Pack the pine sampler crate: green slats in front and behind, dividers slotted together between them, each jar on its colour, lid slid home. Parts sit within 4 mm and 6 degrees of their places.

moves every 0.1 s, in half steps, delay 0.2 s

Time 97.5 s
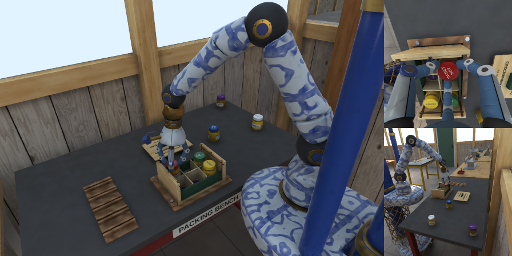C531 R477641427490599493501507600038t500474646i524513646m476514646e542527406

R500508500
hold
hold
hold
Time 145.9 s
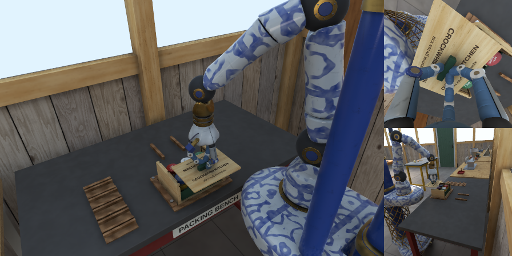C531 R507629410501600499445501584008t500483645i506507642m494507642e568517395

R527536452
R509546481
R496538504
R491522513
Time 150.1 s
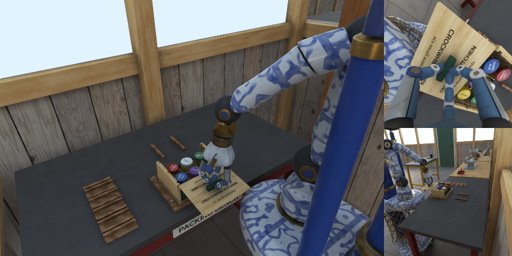C531 R512638400485599499441492581007t500483646i505507642m494507642e587533379

R500500500e508522495
R500502500e504514496
hold
hold
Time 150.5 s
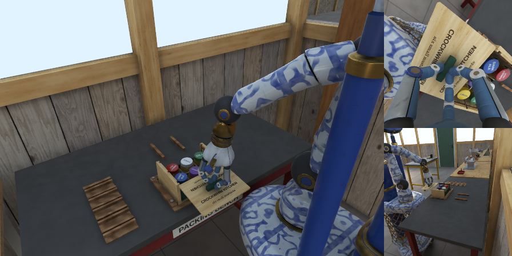C531 R512638400485599499441492581007t500483646i505507642m494507642e590539377

hold
hold
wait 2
R504500498496502498500
R506498496492502493500
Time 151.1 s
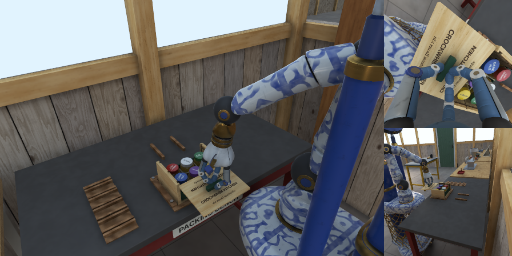C531 R512638400485599499441492581007t500483646i505507642m494507642e590540377

R506498494488502493500
R506500494488502493500
hold
hold
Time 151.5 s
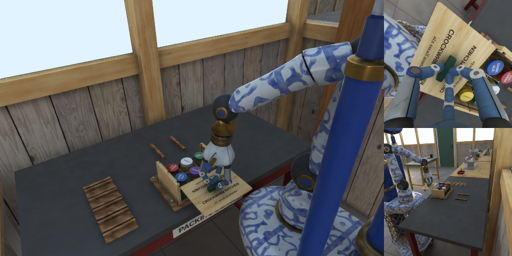C531 R513638399488599494442499582007t500483646i505507642m494507642e589540378

hold
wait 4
R498498504
R495498508
R495498510
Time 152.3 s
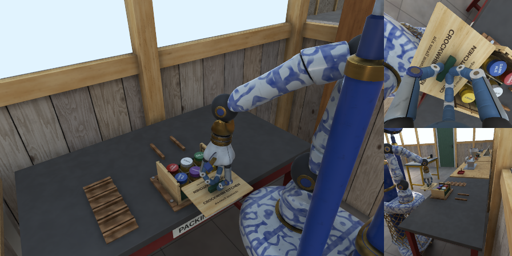C531 R513638398490599492443501582007t500483646i505507642m494507642e588539379

R495498508
R495500508
R493500510
R491500513
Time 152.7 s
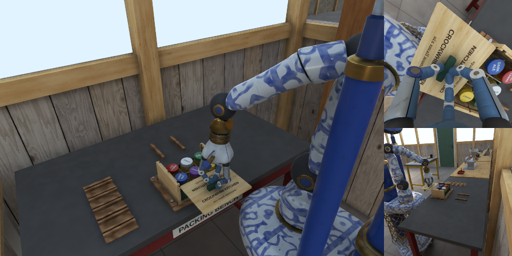C531 R512638400490599492443501582007t500483646i505507642m494507642e587539380

R491498515
R484500523
R478500533
R473500542
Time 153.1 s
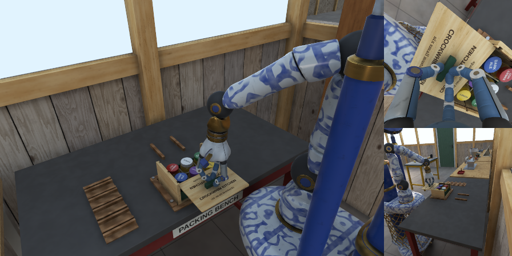C531 R511638403490599492442501582007t500483646i505507642m494507642e585539381

R471498544
R471500542
R471500542
R471500544
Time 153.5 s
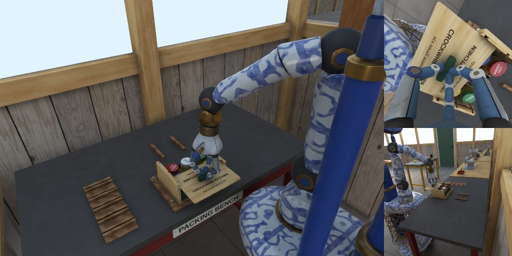C531 R505638411490599492442501582007t500483646i505507642m495507642e578538387

R471500544
R471500544
R473500542
R476498536
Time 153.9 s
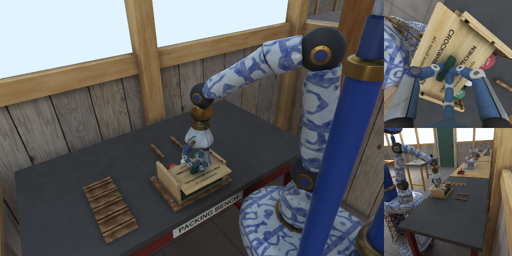C531 R499638421490599492443501582007t500483646i505507642m495507642e571539394

R480498529
R484500523
R489500515
R493500508
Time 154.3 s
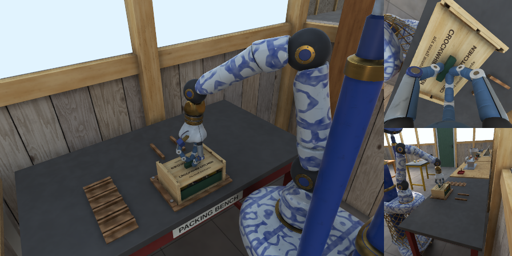C531 R494638428490599492443501582007t500483646i505507642m495507642e566540400

R500500502
hold
hold
hold
